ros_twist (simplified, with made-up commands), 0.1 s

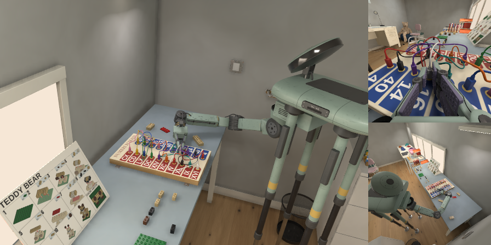R 557 405 840, -78 57 -27, 59 81 1, 11. Base. Camera -531 1322 1749, 67 -57 -47, -62 -78 7

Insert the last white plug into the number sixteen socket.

twist: {linear: {x: 0.000, y: 0.000, z: 0.000}, angular: {x: 0.00, y: 0.00, z: 0.00}}
gripper: {position: 0.026}
cmd_vel: {linear: {x: 0.000, y: 0.000}, angular: {z: 0.00}}
